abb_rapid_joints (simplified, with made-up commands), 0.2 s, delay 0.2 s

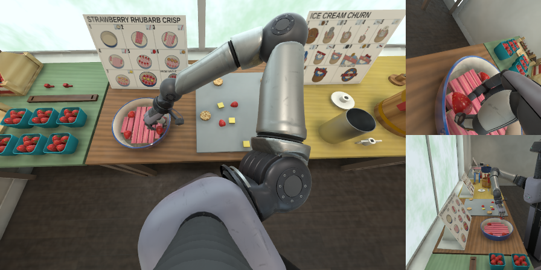R joints 116 35 51 117 -67 -25 -18, 403 30 79, -1 0 -100, 17 99 -1, 14, tips 13 20 104, 13 57 105, 6 37 57, -8 35 50. Torso joints 711. Base. Head -26 67. Camera 104 -26 579, 35 -17 -92, -44 -90 0
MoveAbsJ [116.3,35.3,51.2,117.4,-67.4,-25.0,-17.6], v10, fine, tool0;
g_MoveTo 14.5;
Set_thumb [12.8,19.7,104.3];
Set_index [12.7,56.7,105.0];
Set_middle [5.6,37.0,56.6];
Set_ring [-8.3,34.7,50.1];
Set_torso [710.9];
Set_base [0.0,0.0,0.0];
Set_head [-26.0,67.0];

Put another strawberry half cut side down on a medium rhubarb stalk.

MoveAbsJ [114.8,31.4,52.8,113.7,-67.3,-24.5,-16.2], v80, fine, tool0;
g_MoveTo 0.4;
Set_thumb [13.5,27.4,102.8];
Set_index [13.6,49.4,103.3];
Set_middle [5.6,36.9,57.2];
Set_base [-0.1,-0.1,0.0];
Set_head [-26.0,66.8];
